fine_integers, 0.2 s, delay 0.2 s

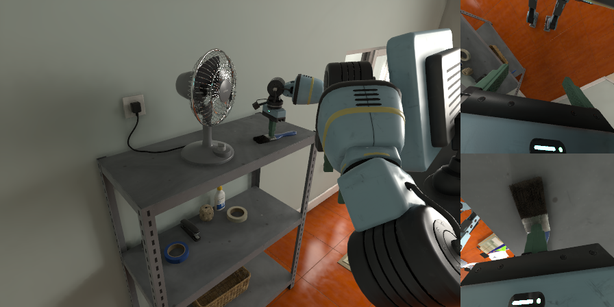R 408 -641 526, 2 0 -100, 51 -86 1, 0. L 323 -11 684, -9 0 -100, 0 100 0, 110. Camera 512 494 995, 6 -89 -45, -100 -8 1
40844,-64099,52627,30209,8357,255,0,32290,-1068,68399,-2,-30525,8,11000

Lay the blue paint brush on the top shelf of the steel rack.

40847,-64115,53074,30207,8350,254,5452,32311,-1088,68397,2,-30523,7,11000
